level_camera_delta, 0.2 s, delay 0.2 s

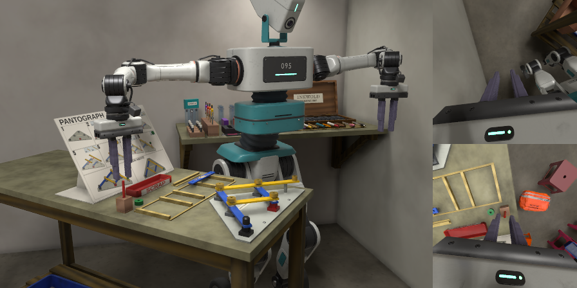R -283 321 1062, 0 100 1, -77 0 -63, 26. L 650 267 1432, 0 100 0, -99 0 -14, 31. Base. Camera 435, 0 22 98, 100 2 0

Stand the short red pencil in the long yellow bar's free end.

R501534500499500500500 L500500500 B500500500
